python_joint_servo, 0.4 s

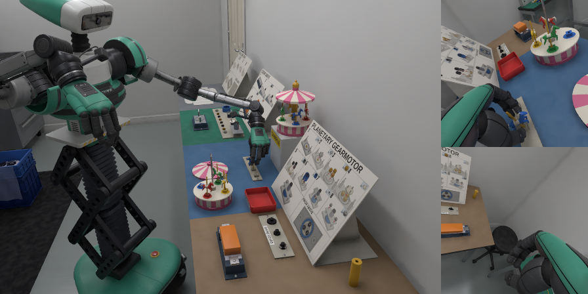R joints 128 77 -103 101 -99 79 -147, 502 -400 1211, -1 -1 -100, 99 -17 -1, 13, tips 15 33 124, 24 61 126, 6 61 125, -10 40 66, -21 39 60. L joints 51 36 -43 51 92 -66 -59, 580 269 853, -9 -12 -99, -59 81 -5, 24, tips 15 -27 125, 24 -66 125, 6 -66 125, -10 -40 66, -22 -40 59. Torso joints 323. Base. Camera 1063 -892 1512, -43 79 -43, 89 46 -4
right.servo_j([2.237, 1.341, -1.806, 1.757, -1.723, 1.371, -2.562])
right.gripper.move(0.013)
right.move_thumb(0.015, 0.033, 0.124)
right.move_index(0.024, 0.061, 0.126)
right.move_middle(0.006, 0.061, 0.125)
right.move_ring(-0.010, 0.040, 0.066)
right.move_little(-0.021, 0.039, 0.060)
left.servo_j([0.892, 0.635, -0.747, 0.888, 1.603, -1.154, -1.034])
left.gripper.move(0.024)
left.move_thumb(0.015, -0.027, 0.125)
left.move_index(0.024, -0.066, 0.125)
left.move_middle(0.006, -0.066, 0.125)
left.move_ring(-0.010, -0.040, 0.066)
left.move_little(-0.022, -0.040, 0.059)
torso.move(0.323)
base.move(0.000, 0.000, 0.000)

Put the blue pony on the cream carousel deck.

right.move_thumb(0.015, 0.033, 0.125)
right.move_ring(-0.010, 0.041, 0.066)
right.move_little(-0.021, 0.039, 0.059)
left.servo_j([0.891, 0.636, -0.747, 0.891, 1.602, -1.154, -1.033])
left.gripper.move(0.012)
left.move_thumb(0.015, -0.034, 0.125)
left.move_index(0.024, -0.060, 0.125)
left.move_middle(0.006, -0.062, 0.125)
left.move_ring(-0.010, -0.040, 0.065)
left.move_little(-0.021, -0.040, 0.059)
